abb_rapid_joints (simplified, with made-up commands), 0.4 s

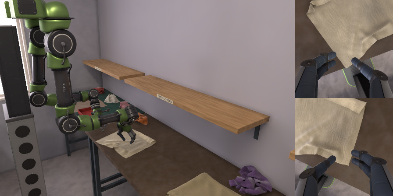R joints 3 -7 98 40 -100 53, 439 -150 881, 26 13 -96, 52 -85 3, 38, tips 0 -28 146, 12 26 147, -12 27 147. L joints -8 -16 106 41 -91 67, 380 97 880, 24 -9 -97, -44 -90 -3, 37, tips 0 28 146, 12 -27 147, -12 -27 147. Torso joints 762. Base. Camera -170 -1285 1607, 52 79 -33, 83 -55 0
T_ROB_R: MoveAbsJ [3.1,-6.9,98.2,40.5,-100.5,53.4], v10, fine, tool0;
T_ROB_R: g_MoveTo 37.8;
T_ROB_R: Set_thumb [0.0,-28.5,145.6];
T_ROB_R: Set_index [11.5,26.4,146.9];
T_ROB_R: Set_middle [-11.5,26.5,146.9];
T_ROB_L: MoveAbsJ [-8.3,-15.6,106.1,40.8,-90.5,66.6], v10, fine, tool0;
T_ROB_L: g_MoveTo 37.4;
T_ROB_L: Set_thumb [0.0,27.6,145.6];
T_ROB_L: Set_index [11.5,-26.9,146.6];
T_ROB_L: Set_middle [-11.5,-26.9,146.9];
Set_torso [761.8];
Set_base [0.0,0.0,0.0];

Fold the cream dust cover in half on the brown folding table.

T_ROB_R: MoveAbsJ [-1.9,-2.9,95.2,31.2,-106.0,38.4], v100, fine, tool0;
T_ROB_R: g_MoveTo 40.6;
T_ROB_R: Set_thumb [0.0,-29.0,145.6];
T_ROB_R: Set_index [11.5,28.2,147.0];
T_ROB_R: Set_middle [-11.5,28.4,147.1];
T_ROB_L: MoveAbsJ [-10.2,-11.6,103.9,32.8,-97.5,55.9], v80, fine, tool0;
T_ROB_L: g_MoveTo 39.8;
T_ROB_L: Set_thumb [0.0,28.8,145.5];
T_ROB_L: Set_index [11.5,-27.8,146.5];
T_ROB_L: Set_middle [-11.5,-28.0,146.8];
Set_base [0.1,0.0,0.0];
